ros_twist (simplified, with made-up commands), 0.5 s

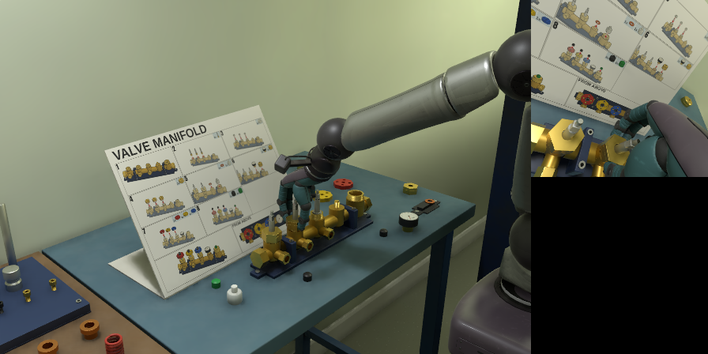R 501 158 84, -1 1 -100, 96 -26 -1, 28, tips 16 25 124, 24 68 125, 6 67 125, -10 43 56, -22 42 51. Base. Camera -217 966 632, 65 -65 -38, -71 -70 -1

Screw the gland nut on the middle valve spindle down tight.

twist: {linear: {x: -0.001, y: 0.000, z: 0.002}, angular: {x: 0.00, y: -0.01, z: -1.95}}
gripper: {position: 0.013}
thumb: {thumb_x: -0.002, thumb_y: 0.001, thumb_z: 0.000}
index: {index_x: 0.000, index_y: 0.000, index_z: 0.000}
middle: {middle_x: 0.000, middle_y: 0.000, middle_z: 0.000}
ring: {ring_x: 0.000, ring_y: 0.000, ring_z: 0.000}
little: {little_x: 0.000, little_y: 0.000, little_z: 0.000}
cmd_vel: {linear: {x: 0.000, y: 0.000}, angular: {z: 0.000}}
